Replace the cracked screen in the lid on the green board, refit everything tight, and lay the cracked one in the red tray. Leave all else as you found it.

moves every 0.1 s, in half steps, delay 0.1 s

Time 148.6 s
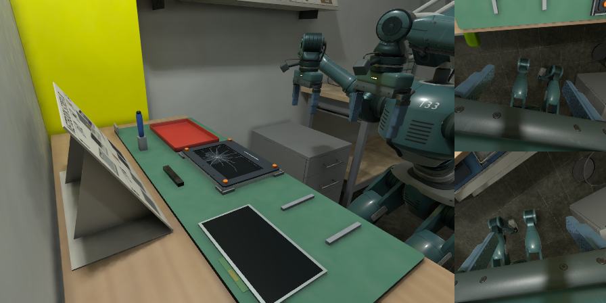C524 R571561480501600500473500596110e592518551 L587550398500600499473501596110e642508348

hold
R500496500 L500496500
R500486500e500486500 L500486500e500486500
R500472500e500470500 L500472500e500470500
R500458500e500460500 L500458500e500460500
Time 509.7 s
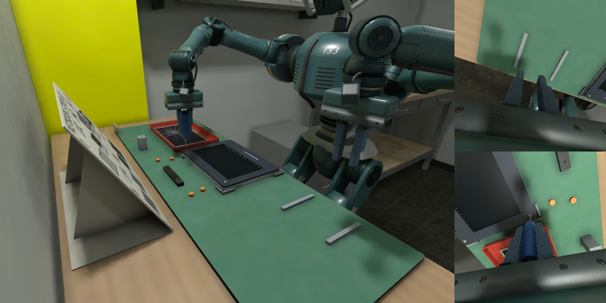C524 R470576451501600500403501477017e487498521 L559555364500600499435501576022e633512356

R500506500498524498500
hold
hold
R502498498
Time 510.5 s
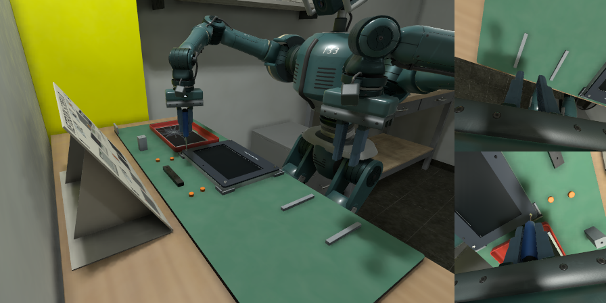C524 R470574451501600500406501465017e487497522 L559555363500600499435501576022e633512356

R498500500500396500500
R502500500500396500500
R500500500500396500500
R500500500500394500500e498506502
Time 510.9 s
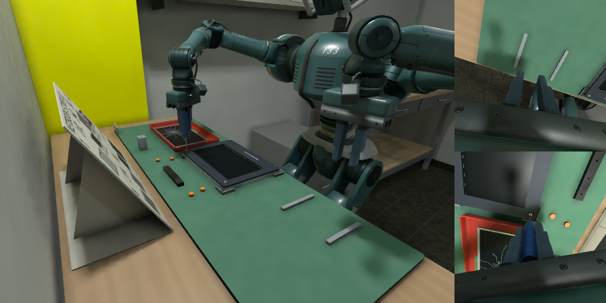C524 R470574451501600500467500406017e486502523 L559555363500600499435501576022e633512356

R500500500500394500500
R502500500500396500500
R500500500500396500500
R500500500498396500500
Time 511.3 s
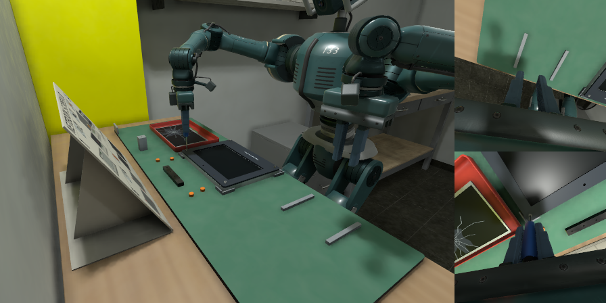C524 R470574451501600500543500410017e485504524 L559555363500600499435501576022e633512356

R500500500498396500500
R500500500500396500500
R500500500500394500500
R500500500500394500500e500502500
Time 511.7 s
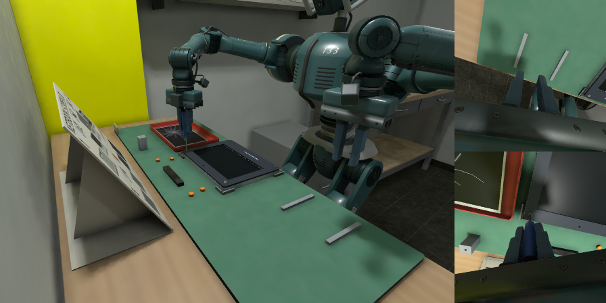C524 R470574451501600500591499458017e485506524 L559555363500600499435501576022e633512356

R500502500500396500500
R500500500500396500500
R500500500500396500500
R500500500500396500500
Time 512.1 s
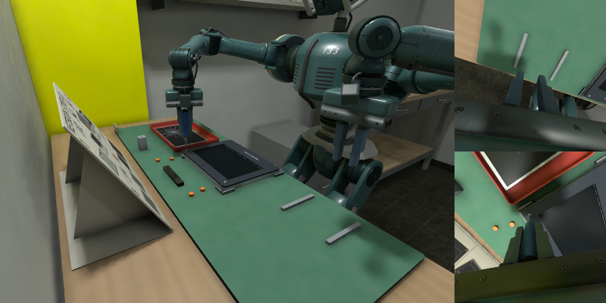C524 R470574451501600500590499543017e484508525 L558555363500600499435501576022e633512356

R500500500500394500500
R500500500500394500500
R500500500500396500500e500500502
R500500500500396500500
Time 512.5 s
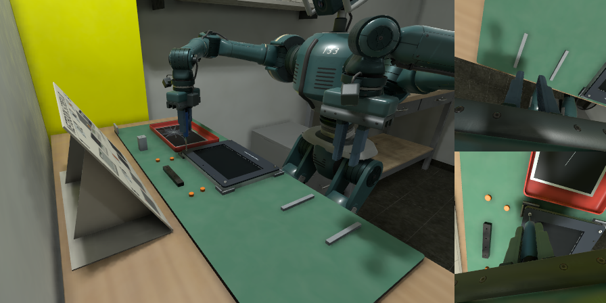C524 R470574451501600500533500594017e484510525 L558555363500600499435501576022e633512356

R502500498500402500500
R500512500500440500500
R500518500500486500500
R500516500500540500500
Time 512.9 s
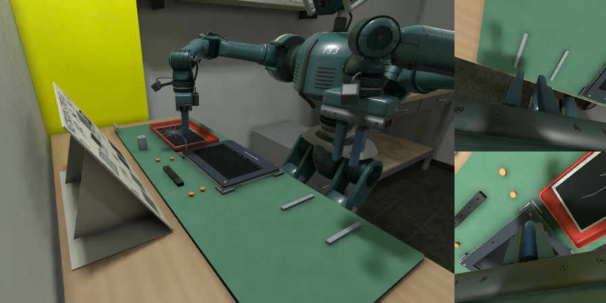C524 R470575451501600500487500599017e484511525 L559555363500600499435501576022e633512356

R500514500500582500500
R498514500500602498500
R498514500500606498500
R500514500500606500500e502492498
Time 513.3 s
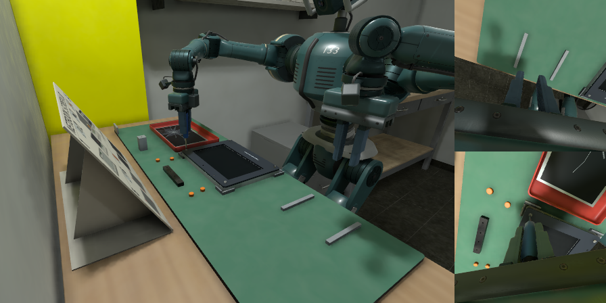C524 R470575451501600500545500589017e484511525 L559555364500600499435501576022e633512356

R500514502500608500500
R500514502500608500500
R500514502500608498500
R500514500502606498500
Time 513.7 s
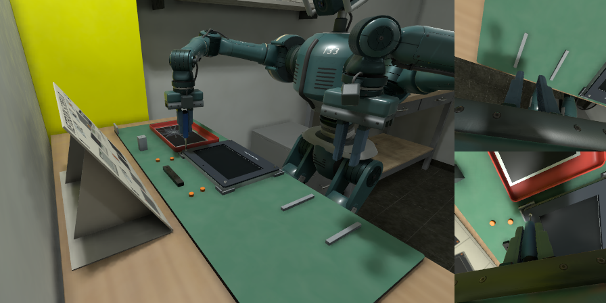C524 R470575451501600499598500522017e484509525 L559555364500600499435501576022e633512356

R502514500502606498500
R502514500500608498500
R502514502500608498500e502488498
R502514500500606498500e502490498
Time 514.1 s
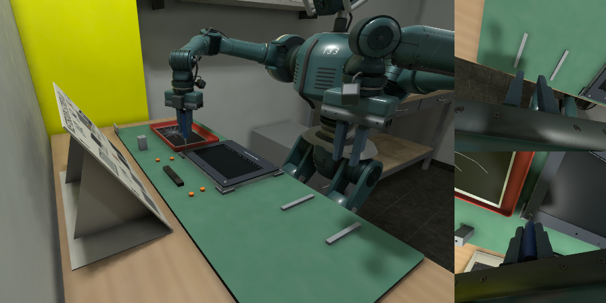C524 R470575451501600500584499446017e485507524 L559555364500600499435501576022e633512356

R502514500500606498500e502492498
R502514500500608498500e502494498
R502514500500608498500
R502514500500606498500
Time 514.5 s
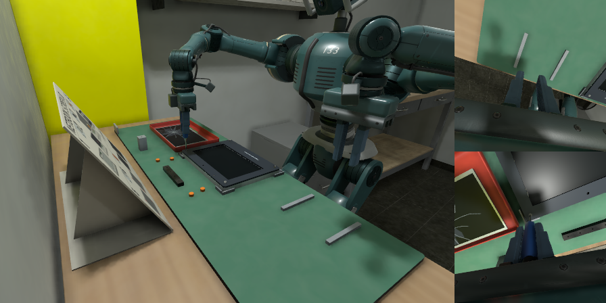C524 R470575451501600500531500405017e485505524 L559555364500600499435501576022e633512356

R502514498500606498500
R502514498500606498500
R502514498500608498500
R502514498498608498500
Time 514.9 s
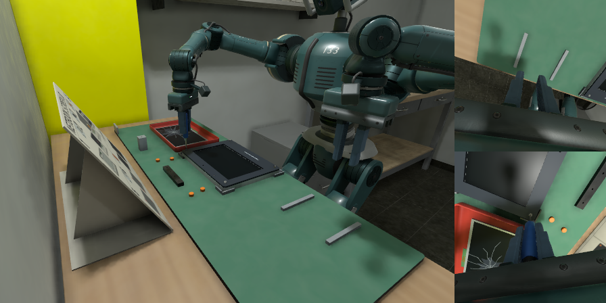C524 R470575451501600501455501411017e486503523 L559555364500600499435501576022e633512356

R502514498498608500500
R502514498498606500500
R500514498498598498500e504488494
R500514498498564498500
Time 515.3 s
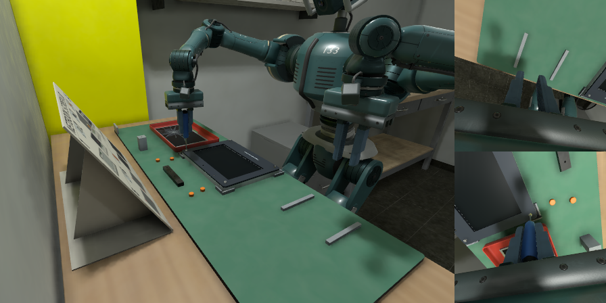C524 R470575451501600500403501477017e487499522 L559555364500600499435501576022e633512356

hold
hold
hold
R500502498
R500490498500494500500
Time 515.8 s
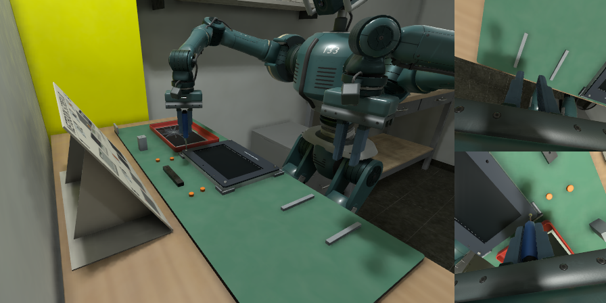C524 R470575451501600500401501486017e487499522 L559555364500600499435501576022e633512356

R500488500500458500500
R502492500500418500500
R500500500500400500500
R500502500500396500500
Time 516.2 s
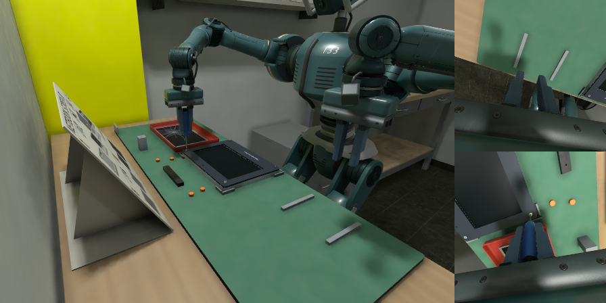C524 R470574451501600500420501440017e486500523 L559555363500600499435501576022e633512356

R500500500500396500500
R500500500500396500500
R500500500500396500500
R500500500498394500500
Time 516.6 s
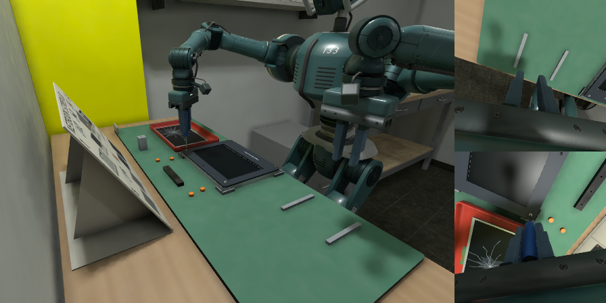C524 R470574451501600500485500401017e485503524 L558555363500600499435501576022e633512356

R500500500500394500500e498508502
R500500500500396500500
R500500500500396500500
R500500500500396500500
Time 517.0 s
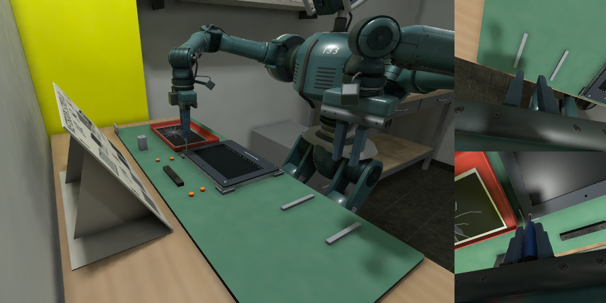C524 R470574451501600500560499420017e485506524 L559555363500600499435501576022e633512356

R500500500500396500500
R500500500500396500500e500502504
R500502500500394500500
R500500500500394500500
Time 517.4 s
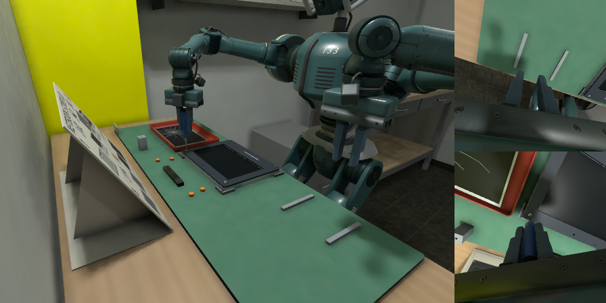C524 R470574451501600500597499476017e485507524 L558555363500600499435501576022e633512356

R500500500500396500500
R500500500500396500500
R500500500500396500500
R502500500500396500500
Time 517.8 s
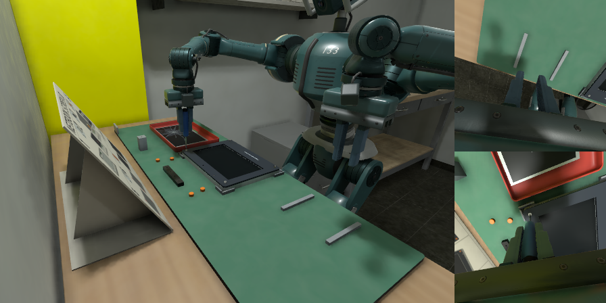C524 R470574451501600500585499552017e484509525 L558555363500600499435501576022e633512356

R500500500500396500500e500500502
R500500500500394500500
R500498498500394500500
R500502500500402500500
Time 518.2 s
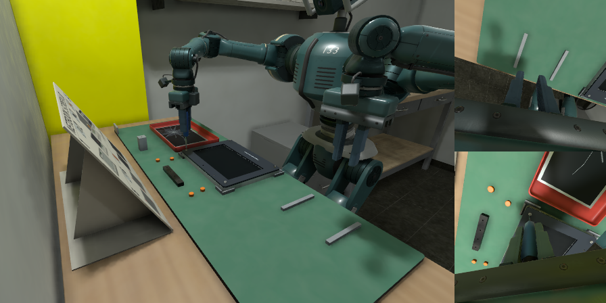C524 R470574451501600500523500597017e484510525 L558555363500600499435501576022e633512356

R500512500500440500500
R500520500500486500500
R500514500500542500500
R500510500500586500500
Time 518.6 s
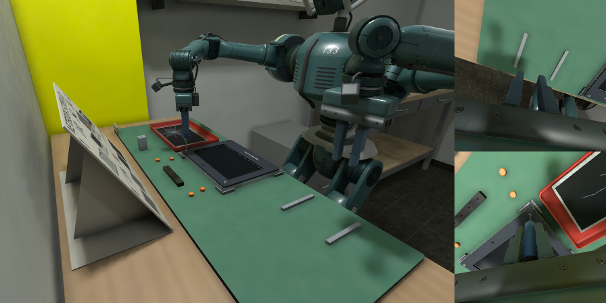C524 R470575451501600500500500600017e484512525 L559555364500600499435501576022e633512356

R498510500500606500500
R498510500500610498500e502490498
R500510500500610498500e502490498
R500510502502610500500
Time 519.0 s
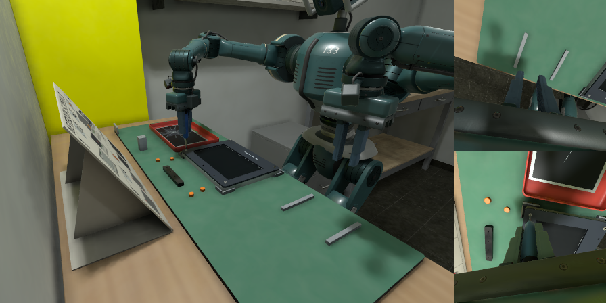C524 R470575451501600499571500570017e484510525 L559555364500600499435501576022e633512356

R500510502502610500500
R500510502500612498500
R502510502500612498500
R502510502502610498500
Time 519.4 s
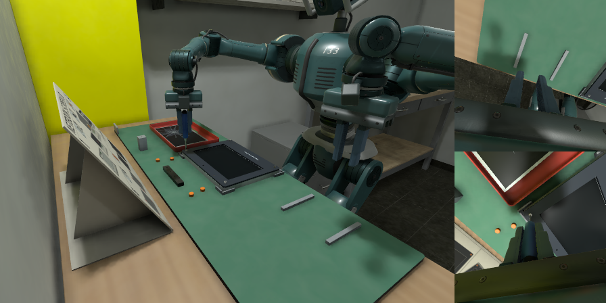C524 R470575451501600499600499506017e484509525 L559555364500600499435501576022e633512356

R502510500502610498500
R502510500500610498500e502490496
R502510502500610498500
R502510500500610498500
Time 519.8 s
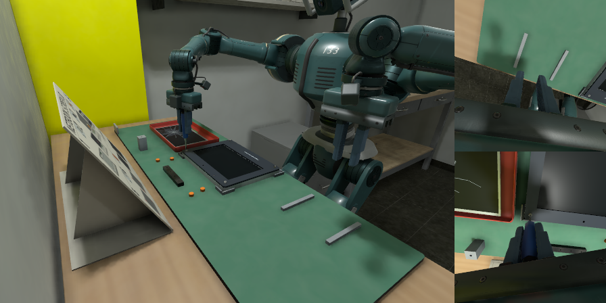C524 R470575451500600500574499432017e485508524 L559555364500600499435501576022e633512356

R504510500500612498500
R504510500500612498500
R502510500500610498500
R502510498500610498500e502492492
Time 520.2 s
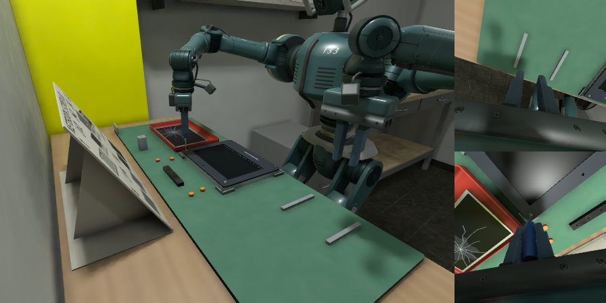C524 R470575451500600500501500400017e485505524 L559555364500600499435501576022e633512356

R502510498500610498500e504488496
R502510500498604498500e502490494
R502508500500568498500
hold
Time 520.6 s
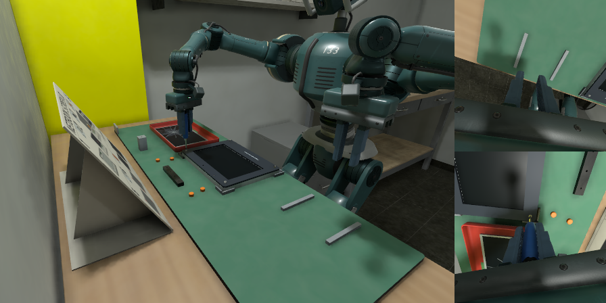C524 R470575451501600500434500425019e486503523 L559555363500600499435501576022e633512356

R498508502500510500500
hold
hold
R498508502500542500500
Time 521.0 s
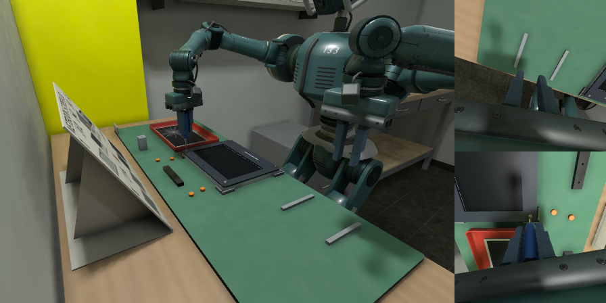C524 R470575451501600500430500429019e486502523 L559555364500600499435501576022e633512356

R498508502500578500500
R500508502500594498500
R500508500500590498500
R500508500502558498500
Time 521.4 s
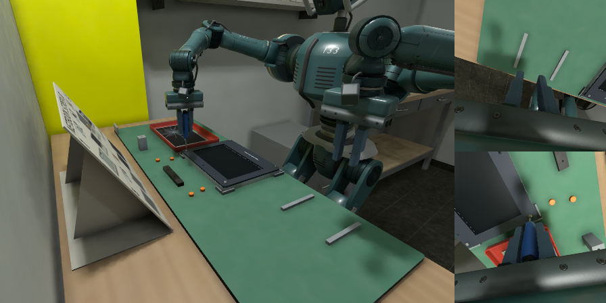C524 R470575451501600499402501480019e486501523 L559555364500600499435501576022e633512356

hold
hold
R500508502500502500500
hold
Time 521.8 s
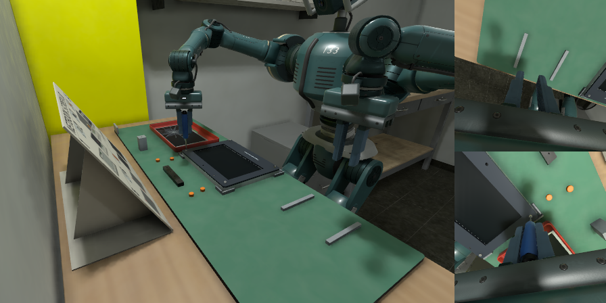C524 R470576450501600500401501489018e486500522 L559555363500600499435501576022e633512356

hold
R500504502502500500500
R500502502502496500500
R500500502500490500500
R500498502500486500500
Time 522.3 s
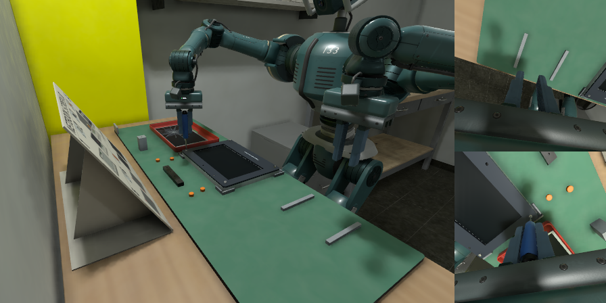C524 R470575450501600500401501486018e486500523 L559555363500600499435501576022e633512356

R500496502502482500500
R500494502502480500500
R500496500500486500500
R500498500
